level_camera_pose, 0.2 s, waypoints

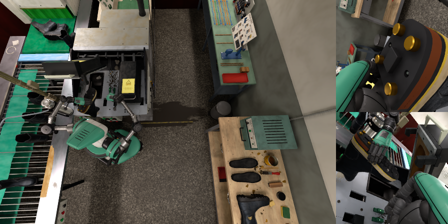R -546 1252 476, -18 96 19, -95 -23 23, 0, tips 21 44 81, 17 48 125, 7 44 74, -10 40 66, -22 38 60. L -882 1391 505, 11 90 42, -94 -4 33, 80, tips 20 -1 125, 21 -95 125, 4 -97 125, -12 -99 122, -27 -91 108. Base. Camera 2448, 1 96 27, 100 -1 0
R363813369482596519405477523000t500500500i500500500m500500500r500500500l500500500 L280848376511590542406496533080t500500500i500500500m500500500r500500500l500500500 B500500500

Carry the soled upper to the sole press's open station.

R364813369482596519405477523000t501501500 L276847380504590544402496518066t499444488i500531499m500516499r500508501l500499499
